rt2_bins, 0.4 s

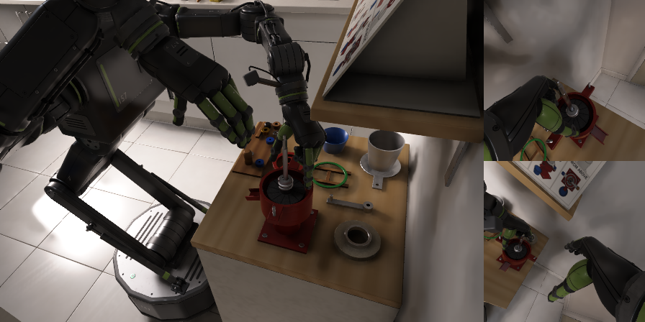R 467 -241 393, 0 0 -100, 100 0 0, 96, tips 15 -12 123, 21 106 124, 4 106 125, -13 107 122, -28 104 102. L 551 -107 193, -20 -30 -93, -85 53 1, 63, tips 15 6 124, 15 -101 125, 6 -44 74, -10 -40 66, -21 -39 59. Base. Camera 687 -588 686, -34 66 -68, 92 37 -10

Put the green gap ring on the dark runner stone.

0 128 128 128 128 128 128 0 128 128 128 128 128 128 128 128 128 128 128 128 128 128 128 129 130 128 128 128 128 64 128 128 128 128 128 128 128 128 128 128 128 128 128 128 128 128 128 128
